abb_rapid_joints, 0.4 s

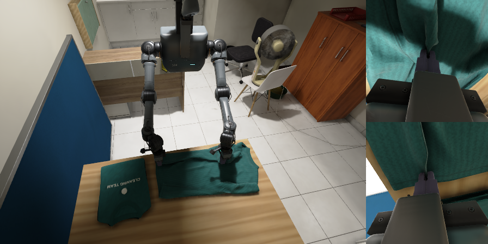R joints 51 2 -3 38 -36 -83 -60, 687 -212 811, 9 1 -100, 99 11 9, 5. L joints 52 0 -7 38 -21 -80 122, 710 196 816, 15 2 -99, 98 11 15, 4. Torso joints 403. Base. Camera 1256 -118 1838, -66 6 -75, 9 100 1
T_ROB_R: MoveAbsJ [51.0,2.3,-3.0,38.4,-36.0,-82.9,-60.1], vmax, fine, tool0;
T_ROB_R: g_MoveTo 4.8;
T_ROB_L: MoveAbsJ [51.8,0.1,-6.6,37.7,-21.3,-79.9,122.1], vmax, fine, tool0;
T_ROB_L: g_MoveTo 4.4;
Set_torso [403.5];
Set_base [0.0,0.0,0.0];

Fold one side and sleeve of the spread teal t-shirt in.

T_ROB_R: MoveAbsJ [51.0,2.3,-3.1,38.2,-35.8,-82.5,-60.2], vmax, fine, tool0;
T_ROB_R: g_MoveTo 4.7;
T_ROB_L: MoveAbsJ [52.0,0.0,-6.8,36.9,-20.9,-79.3,121.8], vmax, fine, tool0;
T_ROB_L: g_MoveTo 4.5;
Set_base [0.1,0.0,0.0];
